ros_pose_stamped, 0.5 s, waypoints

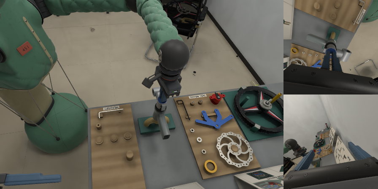R 699 -599 448, 91 33 -23, 30 -94 -16, 110. L 832 -164 226, 0 0 -100, -53 85 0, 8. Base. Camera 816 -568 772, -10 58 -81, 97 23 5
right_pose: {position: {x: 0.6990, y: -0.5987, z: 0.4482}, orientation: {x: -0.782, y: -0.073, z: -0.598, w: 0.158}}
right_gripper: {position: 0.1100}
left_pose: {position: {x: 0.8321, y: -0.1640, z: 0.2256}, orientation: {x: -0.277, y: 0.961, z: -0.002, w: 0.000}}
left_gripper: {position: 0.0076}
base: {forward: 0.0000, left: 0.0000, turn_left: 0.000}

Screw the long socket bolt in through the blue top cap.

right_pose: {position: {x: 0.6989, y: -0.5986, z: 0.4483}, orientation: {x: -0.782, y: -0.073, z: -0.599, w: 0.158}}
left_pose: {position: {x: 0.8318, y: -0.1637, z: 0.2269}, orientation: {x: 0.276, y: 0.961, z: -0.001, w: -0.001}}
left_gripper: {position: 0.0000}
